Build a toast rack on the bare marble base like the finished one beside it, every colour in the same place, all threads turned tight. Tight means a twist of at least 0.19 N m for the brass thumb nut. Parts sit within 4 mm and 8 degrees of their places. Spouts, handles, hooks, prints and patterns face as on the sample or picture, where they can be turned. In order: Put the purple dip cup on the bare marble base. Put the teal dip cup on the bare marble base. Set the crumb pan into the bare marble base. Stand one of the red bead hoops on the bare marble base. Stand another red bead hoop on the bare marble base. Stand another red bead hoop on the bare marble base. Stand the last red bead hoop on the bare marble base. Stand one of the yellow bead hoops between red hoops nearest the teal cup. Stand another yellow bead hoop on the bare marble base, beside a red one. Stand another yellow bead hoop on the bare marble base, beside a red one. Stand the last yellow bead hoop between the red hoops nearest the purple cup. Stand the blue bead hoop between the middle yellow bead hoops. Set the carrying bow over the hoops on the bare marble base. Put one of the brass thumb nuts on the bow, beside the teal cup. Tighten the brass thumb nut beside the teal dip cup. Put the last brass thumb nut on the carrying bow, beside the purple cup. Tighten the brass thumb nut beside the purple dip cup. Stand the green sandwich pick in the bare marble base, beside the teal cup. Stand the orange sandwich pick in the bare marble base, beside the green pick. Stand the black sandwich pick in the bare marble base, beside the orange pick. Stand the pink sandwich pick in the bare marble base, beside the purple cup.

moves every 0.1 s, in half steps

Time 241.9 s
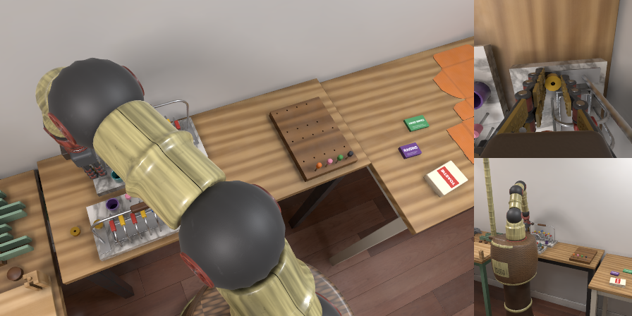C562 R420744362499600506473494596024e469592313

R506496497501618507510
R506496497501578504506
R504496499499526501500
R504496499500460497500
R501494499502406496500
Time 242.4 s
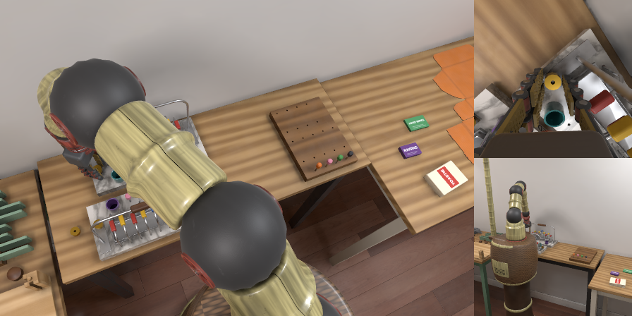C562 R421744362500600506518494598033e469592313

R500496497500380494500
R501496499500376494500
R503498500502376493500
R503496500502384493488
R503496497500424494500
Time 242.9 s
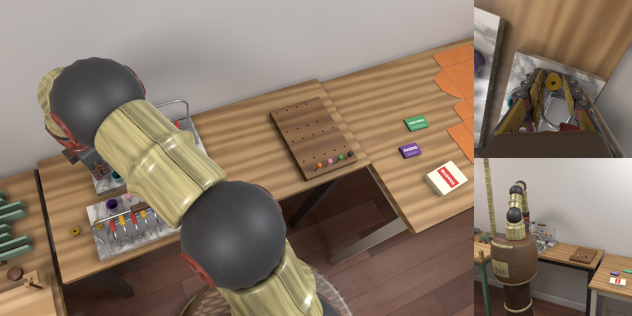C562 R420744362499600506422496562027e468592313

R503496497499476499500
R504496496500542503500
R504496496500594506500
R504496496501620507492
R504496496500626508500
